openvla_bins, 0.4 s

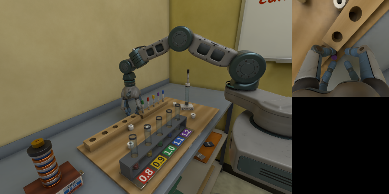R -74 84 846, 6 93 36, -70 -22 68, 42, tips 0 -31 157, 31 0 157, 0 31 157, -31 0 157. Base. Camera 424, -6 -93 -36

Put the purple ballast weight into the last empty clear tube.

129 133 130 128 128 128 55 128 130 128 125 128 127 128 125 127 132 128 127 128 128 128
